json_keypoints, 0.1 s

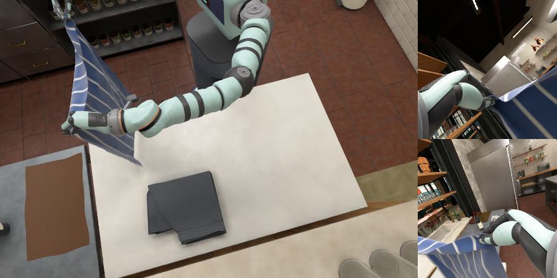R 581 -7 1403, 40 81 -44, 90 -44 0, 0, tips 13 37 105, 18 42 106, 4 43 106. L 725 308 1402, 76 -38 -53, -48 24 -85, 0, tips 12 -37 104, 18 -41 105, 3 -38 105. Base. Camera 539 675 1943, -14 -25 -96, -81 58 -4
{"right": {"points": [533.3, -103.6, 1455.6, 572.0, -2.3, 1403.1, 589.9, -11.2, 1403.1], "thumb": [12.7, 37.2, 105.1], "index": [18.3, 42.5, 105.6], "middle": [3.9, 42.7, 105.8]}, "left": {"points": [634.5, 353.4, 1466.0, 720.5, 310.3, 1393.7, 730.0, 305.5, 1410.6], "thumb": [11.9, -36.9, 104.1], "index": [18.4, -41.0, 105.2], "middle": [2.9, -38.0, 104.6]}, "base": [0.0, 0.0, 0.000]}

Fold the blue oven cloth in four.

{"right": {"points": [552.8, -92.6, 1455.6, 588.1, 9.9, 1403.3, 606.4, 1.7, 1403.3], "thumb": [17.3, 72.5, 85.1], "index": [14.8, 18.0, 91.8], "middle": [4.2, 30.5, 98.5]}, "left": {"points": [640.4, 367.4, 1465.1, 728.4, 328.0, 1393.0, 738.1, 323.6, 1410.0], "thumb": [17.2, -69.3, 84.6], "index": [14.8, -17.8, 91.7], "middle": [4.4, -27.6, 98.1]}, "base": [0.0, 0.1, 0.000]}
